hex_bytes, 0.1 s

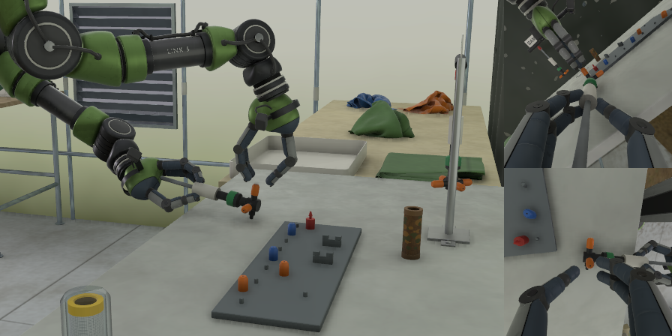R 17 289 1210, -20 98 9, -95 -22 22, 23, tips 0 -21 146, 12 20 147, -12 20 147. L -106 334 1272, 91 9 -39, -34 69 -64, 10, tips 0 17 145, 12 -14 146, -12 -6 145. Base. Camera 380, 0 22 97, 100 -1 0

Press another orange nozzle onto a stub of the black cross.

8008008007F6801805D0A800800800800800800800800800800800800800800800FF1800800800800800800800800800800800800
